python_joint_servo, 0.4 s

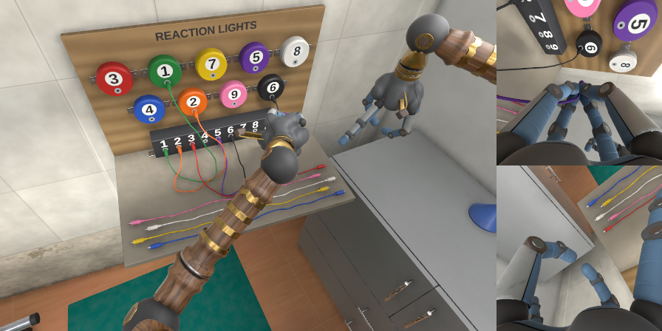R joints 65 85 -82 107 87 -99 31, 643 -413 234, 0 0 -100, 99 17 0, 19, tips 0 -19 163, 143 0 160, 0 19 163, -145 0 158. L joints 21 37 -68 114 2 -64 -101, 757 -163 232, 81 -45 -37, 57 47 67, 1, tips 0 11 179, 10 1 180, 0 -10 180, -11 0 180. Torso joints 394. Base. Camera 169 184 821, 60 -24 -77, -34 -94 4
right.servo_j([1.142, 1.487, -1.434, 1.864, 1.513, -1.730, 0.537])
right.gripper.move(0.019)
right.move_thumb(0.000, -0.019, 0.163)
right.move_index(0.143, 0.000, 0.160)
right.move_middle(0.000, 0.019, 0.163)
right.move_ring(-0.145, 0.000, 0.158)
left.servo_j([0.370, 0.643, -1.184, 1.990, 0.037, -1.118, -1.763])
left.gripper.move(0.001)
left.move_thumb(0.000, 0.011, 0.179)
left.move_index(0.010, 0.001, 0.180)
left.move_middle(0.000, -0.010, 0.180)
left.move_ring(-0.011, 0.000, 0.180)
torso.move(0.394)
base.move(0.000, 0.000, 0.000)

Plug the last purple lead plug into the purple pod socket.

right.servo_j([1.140, 1.488, -1.435, 1.861, 1.515, -1.732, 0.535])
right.move_index(0.147, 0.000, 0.156)
left.servo_j([0.209, 0.645, -1.098, 1.930, -0.321, -1.235, -1.531])
left.gripper.move(0.000)
left.move_thumb(0.000, 0.001, 0.174)
left.move_index(-0.005, 0.000, 0.171)
left.move_middle(0.000, 0.006, 0.171)
left.move_ring(0.003, 0.000, 0.172)
